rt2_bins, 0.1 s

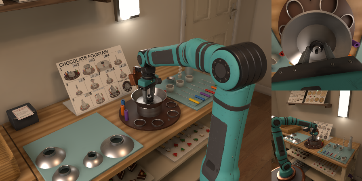R 510 -226 87, 1 0 -100, 11 99 0, 44. Camera -136 676 729, 56 -69 -47, -79 -61 -5

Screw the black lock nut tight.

0 128 128 128 128 128 88 177
